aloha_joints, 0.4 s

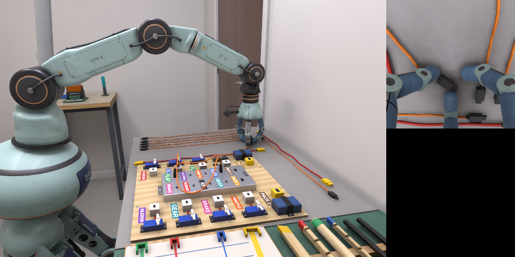R joints -2 56 54 0 62 -60, 650 24 16, 0 1 -100, 47 88 1, 30, tips 0 -23 147, 20 12 147, -20 12 147. Torso joints 270. Base. Camera 302 -831 367, 15 94 -31, 98 -17 -4
[-0.033, 0.974, 0.938, 0.001, 1.084, -1.044, 0.21, 0.000, -0.023, 0.147, 0.020, 0.012, 0.147, -0.020, 0.012, 0.147, 0.270, 0.000, 0.000, 0.000]

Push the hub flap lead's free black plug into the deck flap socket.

[-0.031, 0.946, 0.936, 0.002, 1.114, -0.948, 0.21, 0.000, -0.024, 0.147, 0.020, 0.012, 0.147, -0.020, 0.011, 0.147, 0.270, 0.000, 0.000, 0.000]
